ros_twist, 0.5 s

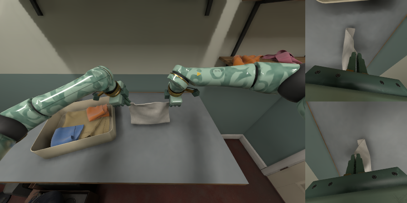R 570 -99 196, 38 0 -92, -92 -3 -38, 3. L 565 131 202, 37 -28 -88, 92 4 38, 5. Base. Head 0 40. Camera 153 0 558, 77 0 -64, 0 -100 0

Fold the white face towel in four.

right_twist: {linear: {x: -0.109, y: -0.001, z: -0.101}, angular: {x: 0.00, y: 0.05, z: 0.00}}
right_gripper: {position: 0.000}
left_twist: {linear: {x: -0.112, y: -0.001, z: -0.102}, angular: {x: 0.08, y: 0.05, z: 0.03}}
left_gripper: {position: 0.007}
cmd_vel: {linear: {x: 0.000, y: 0.000}, angular: {z: 0.000}}
head: {pan: 0.00, tilt: 0.00}
